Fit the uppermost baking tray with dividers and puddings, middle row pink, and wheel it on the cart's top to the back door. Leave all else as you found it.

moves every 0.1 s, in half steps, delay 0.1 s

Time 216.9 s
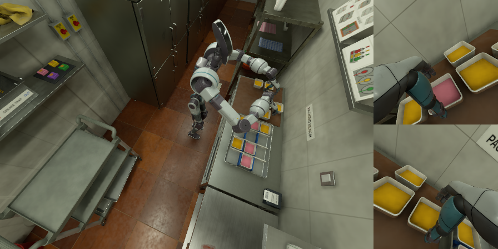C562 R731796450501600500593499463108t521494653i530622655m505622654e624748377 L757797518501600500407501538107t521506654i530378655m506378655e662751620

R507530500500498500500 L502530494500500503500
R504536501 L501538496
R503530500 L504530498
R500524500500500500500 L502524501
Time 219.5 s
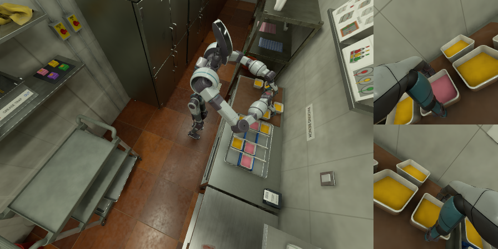C562 R732806450501600500593499464099t522498654i530617655m505618654e623753379 L757807517499600500407500538101t521503654i530382655m506382655e661755618

Rt501534500i500478501m500488500
Rm500487500 Li499522501m500513499
R500498500 L500498500t501468500
R500484500e505486496 L500482500
R500456500e509474492 L500454500
R498432496e507466488 L496430495
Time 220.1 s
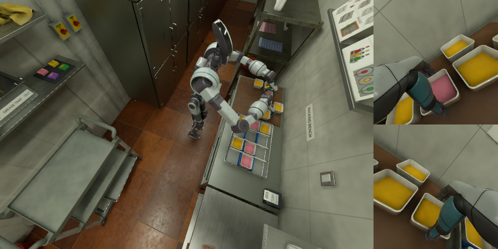C562 R732805450501600500593499464098t522499654i530617655m506618655e623752378 L757806517499600500407499538098t522501654i529383655m505382654e661755618

R487424490e501466483 L491420488
R477432477e491472473 L481430475
R468444463e476476462 L475442461
R454464448e460484450 L466464442
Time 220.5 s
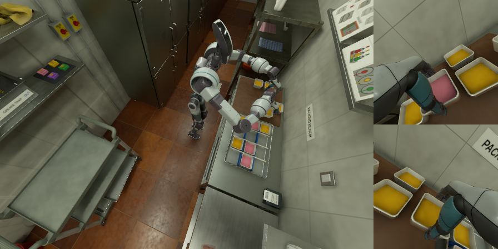C562 R730790448501600500593499464098t522499654i530617655m506618655e623745374 L756791515500600500407500538098t522501654i529383655m505382654e664750618

R444478435e443488439 L458476426
R433494426e428494436 L449492416500502500500t500468500i500521501m501512500
R428498420e420494434 L445498410
R426498419e414490435 L445500408
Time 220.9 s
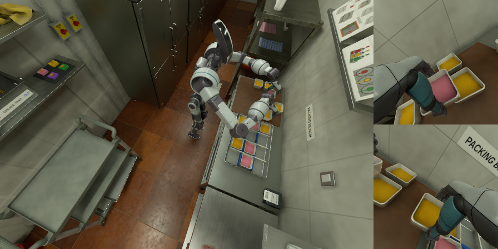C562 R720786437501600500593499464098t522499654i530617655m506618655e612743362 L749786502499600500408499538098t522501654i529383655m505383654e668753611

R426504419500502503500e409490438 L443504406
R426504419e405486443 L445502408
R426502419e403482446 L445502408
R426504419e399480451 L443504409
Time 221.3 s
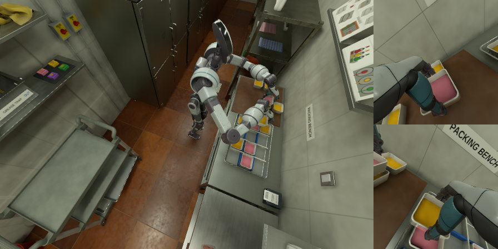C562 R703786417501600500593499463098t522499654i530617655m506618655e592741348 L735787480500600499408500539098t521501654i530383655m506382655e673759597

R426504419e397478454 L442504408
R427498417e395472460 L443498406501502498500
R425502420e392470463 L443504406
R425498420e392464471 L445500408
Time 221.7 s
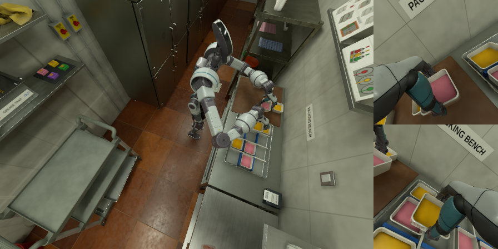C562 R687787399501600500593499463098t522499654i530617655m506618655e569736338 L723788460500600500408500539098t521501654i530383655m506382655e677765580

R426498419500502500500t502533500e391462475 L445500410
R426498419e391458482 L443496409
R425500420e394456487 L442502408
R427494417e395450493 L445496408498502499500
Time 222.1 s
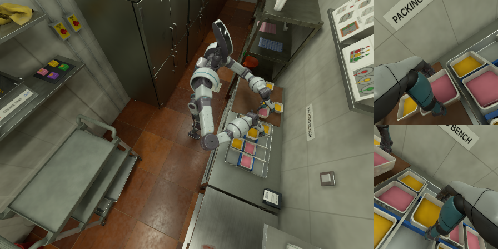C562 R671788381501600500593499462098t522499654i530617655m506618655e545728332 L711788440499600501408499539098t521501654i530383655m506382655e678769561

R426498419e397450500 L443498409
R428496420e401448505 L446494409
R425496420 L443498409
R425500420502502501500 L443502409e485502408
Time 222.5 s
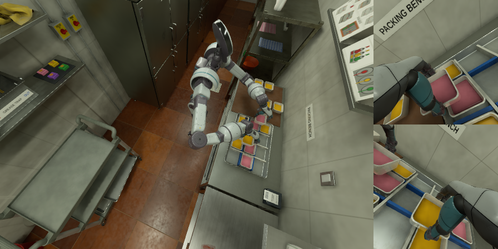C562 R655787363501600499593499462098t522499654i530617655m506618655e522717332 L699788419500600500408500540098t521501654i530383655m506382655e678771540

R426498419 L445496408e485496408
R427498417 L446496409e481494410
R426502419 L443506409e474498412
R428504423 L445508410e470496414
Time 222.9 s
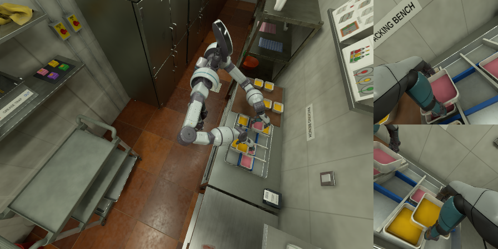C562 R639788345501600500592499462098t522499654i530617655m506618655e503706335 L687788399499600500408499540098t521501654i530383655m506382655e674771520

R428512423 L445514410e467496417
R445512440 L458514433e473500439
R473504472 L479504469e488500473
R495496496 L498496496
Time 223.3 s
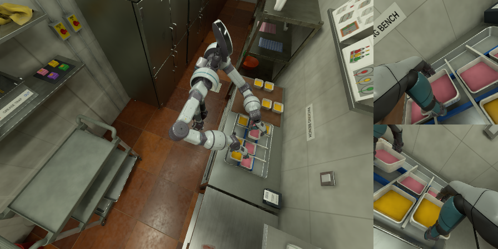C562 R625790330501600500592499461098t522499654i530617655m506618655e491697340 L676791382499600501408499540098t521501654i530383655m506382655e667770502

R504494505 L505496506498500499500
hold
hold
hold
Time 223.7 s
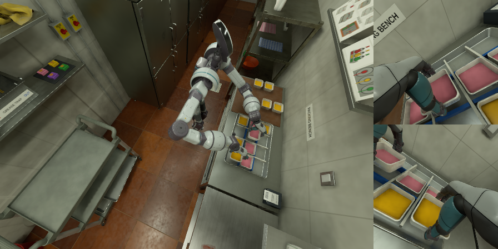C562 R624790328501600500592499461098t522499654i530617655m506618655e491697340 L675792380500600500408500540098t521501654i530383655m506382655e667770502

hold
hold
R493512502 L502504501
R484530501500498503500 L501512498
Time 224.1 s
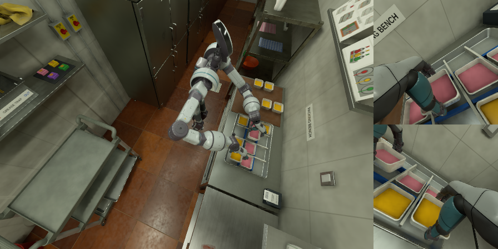C562 R624791328501600500592499461098t522499654i530617655m506618655e491697340 L675792380500600500408500540098t521501654i530383655m506382655e667770502

R487540500502498507500 L501518496498502499500
R496540499504500508500 L501518496
R500538500504500505500 L501530498
R502532501 L502540501
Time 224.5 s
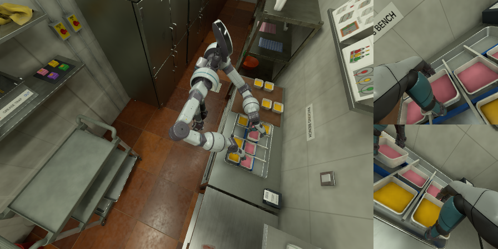C562 R622797328498600501593502462098t522499654i530617655m506618655e493698339 L675795379501600499409501541098t521501654i530383655m506382655e666771502

R511518498 L500542503
R520506493 L500534503e494510508
R513508492496500495500 L500528503e496506505
R501516498496500489500 L500520500e498504503
